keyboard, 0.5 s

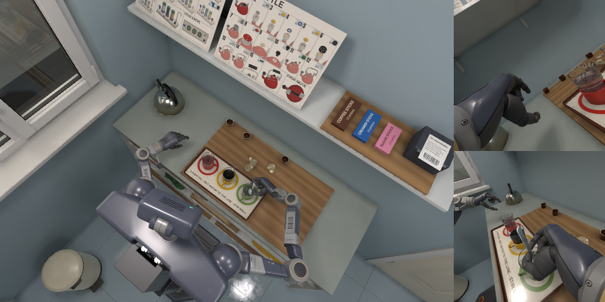R 201 1382 435, -75 66 -6, -10 -2 99, 0, tips 18 35 106, 19 57 108, 6 45 63, -10 43 56, -22 42 51. L -161 1395 700, 59 71 38, -60 71 -38, 32, tips 15 -14 125, 15 -79 126, 6 -44 74, -10 -40 66, -22 -39 60. Base. Camera 2347, 5 91 42, 100 -5 0

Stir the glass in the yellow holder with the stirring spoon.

R> a17 w1 x1 L> x1
